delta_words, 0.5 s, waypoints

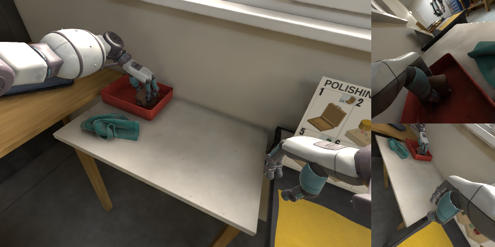R 257 347 205, 0 100 0, -25 0 97, 30, tips 21 33 153, 30 83 155, 6 83 154. L -112 471 670, 28 96 2, -89 25 38, 18, tips 20 -15 157, 29 -51 150, 7 -56 150. Base. Camera 514, 8 68 73, 99 -11 0

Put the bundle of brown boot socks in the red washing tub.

R left 1 open 1t500500500i500500500m500500500 L down 1 away 1 tipaway 0 close 16t502481498i500510495m500503499
